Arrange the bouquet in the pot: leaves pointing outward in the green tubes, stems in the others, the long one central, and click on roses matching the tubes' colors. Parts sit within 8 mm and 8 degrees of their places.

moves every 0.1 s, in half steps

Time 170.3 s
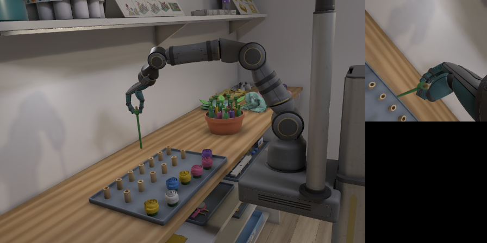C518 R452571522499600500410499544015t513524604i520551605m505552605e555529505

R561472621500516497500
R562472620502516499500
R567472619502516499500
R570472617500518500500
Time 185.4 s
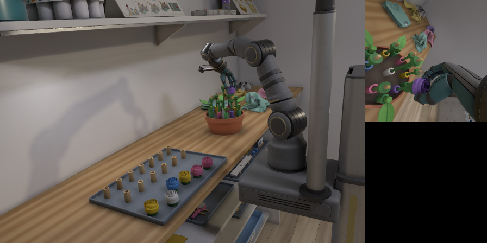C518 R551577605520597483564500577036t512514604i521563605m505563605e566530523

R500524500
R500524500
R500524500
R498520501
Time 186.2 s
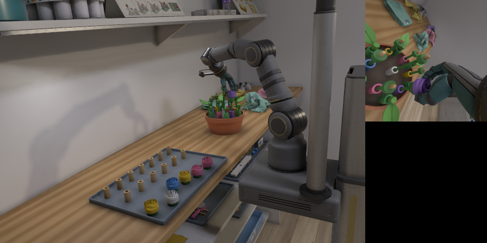C518 R551582605520597484564500577036t511514604i520562605m505563604e566530523

R500498500
R501490502
R501484502
Rt504530491i498486497m500484495
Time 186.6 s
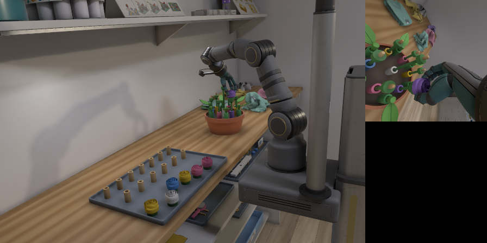C518 R551581605520597483564500577036t512514604i521562605m504563605e566530523

R498490501t503524494i498490498m501487496
hold
Rt502524494i499489498
hold
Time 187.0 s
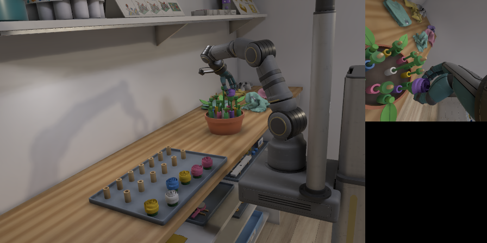C518 R550580605520597483564500577036t514514604i520563605m505563605e566530523

R500500500
R500506500
R500512500t501518497i499492499m499490498
R500514500t500506499i500497499m500497499
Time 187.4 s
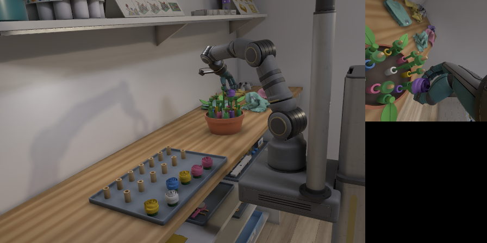C518 R551581605520597483564500577037t513513604i521563605m505563605e566530523

R500510500t500499500i500501500m500501500
Rt500499500i500502500
Rt500499500i500502500m500502500
Rt500499500i500502500m500502500
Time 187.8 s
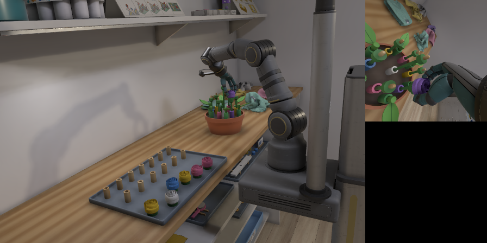C518 R551582605520597483564500577041t513511604i521565605m505565605e566530523

R500498503t500495500i500505500m500506500
R500480503t500494500i500507500m500507500
R498460501t500496500m500505500
R494442495500496500500i499503500
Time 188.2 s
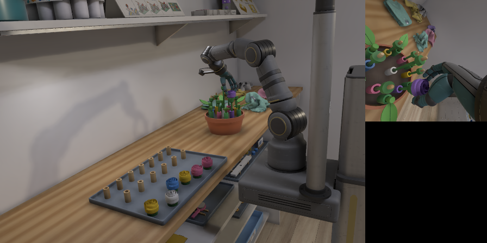C518 R551580605520597483564500577051t513507605i521570605m505571605e566530523

R484436484500492500500
R460444464501484502500
R438460443502474503500
R418484421502466503500
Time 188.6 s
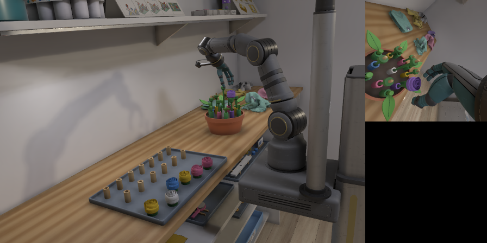C518 R547570601520597485559500581053t513506604i520572605m505572605e567528519

R410502410502460503500
R405516403501458504500t500501500
R405524400502456506500
R409528398502456506500
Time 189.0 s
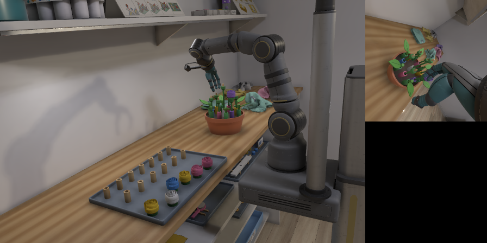C518 R529571584521598492535500594053t513506604i520572605m505572605e571525510

R412532396502456506500
R415532393499456506500
R418532394499456506500
R421532392499456506500
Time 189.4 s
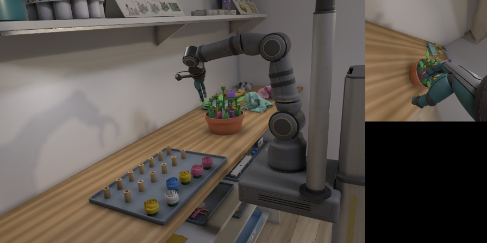C518 R514577566519598499510500600053t513507604i520572605m505572605e574523504

R425532389499456506500
R425532386497456507500
R430532386497456507500
R431532385497456507500
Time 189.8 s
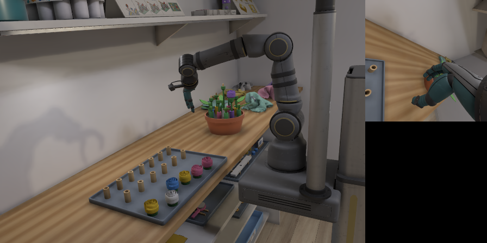C518 R500582546516599503483500599053t513507604i520572605m505572605e575523501

R434532382497456507500
R438532380496454505500
R440532380496456505500
R445532380496456505500
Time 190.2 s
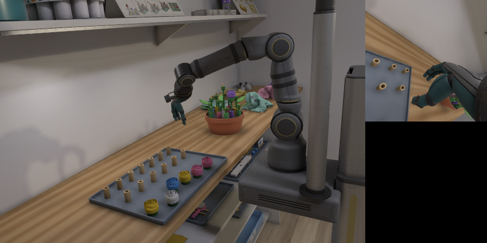C518 R490587528512599505460500592053t513507604i520572605m505572605e574523499

R448534378496456505500
R451532375496456505500
R454532376496456505500
R456532375493456505500
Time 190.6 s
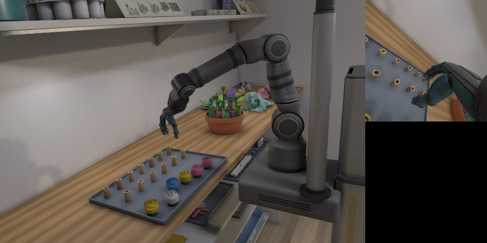C518 R481593507508600506438500578053t513507604i520572605m505572605e569524498

R460532374493454505500
R464532372493454505500e456512499
R466530372495456503500
R469532373495456503500
